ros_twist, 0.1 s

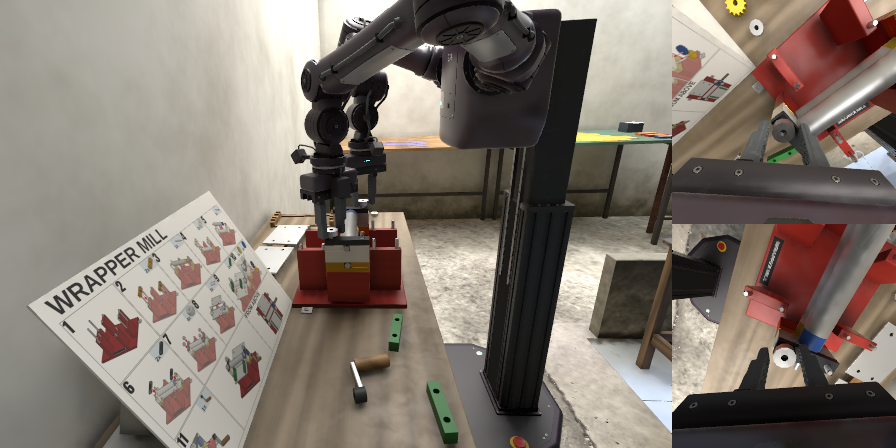R 344 56 176, 0 0 -100, 88 47 0, 37. L 409 265 176, 0 0 -100, -71 -71 0, 37. Base. Camera 338 960 440, 8 -94 -34, -100 -7 -4

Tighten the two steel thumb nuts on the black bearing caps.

right_twist: {linear: {x: 0.002, y: 0.006, z: 0.002}, angular: {x: -0.01, y: 0.01, z: 2.07}}
right_gripper: {position: 0.037}
left_twist: {linear: {x: -0.001, y: 0.004, z: 0.000}, angular: {x: 0.00, y: 0.02, z: 2.09}}
left_gripper: {position: 0.037}
cmd_vel: {linear: {x: 0.000, y: 0.000}, angular: {z: 0.00}}
